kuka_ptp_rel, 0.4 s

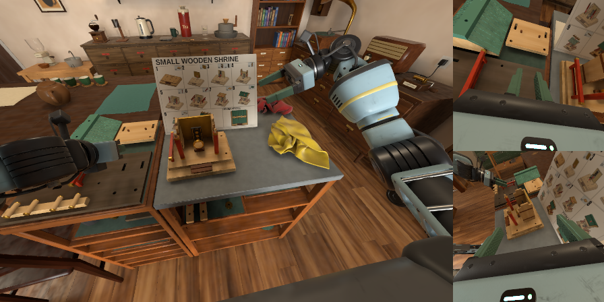R joints 101 34 -30 64 -73 89 -55, 656 -218 1027, 14 89 -44, 99 -16 -1, 110. L joints 128 59 -101 124 -141 67 79, 590 261 911, 77 1 -63, 1 -100 0, 26. Torso joints 334. Base. Head -10 46. Camera 217 -14 1235, 68 -12 -72, -17 -98 0

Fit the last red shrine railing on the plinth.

R: PTP_REL {A1 0.11, A2 0.02, A3 0.01, A4 0.08, A5 0.01, A6 0.03, A7 0.12}
L: PTP_REL {A1 1.22, A2 14.05, A3 -2.33, A4 -0.49, A5 2.99, A6 -10.98, A7 -11.60}
L: GRIP(29.6)
SET_torso({t1 -0.8})
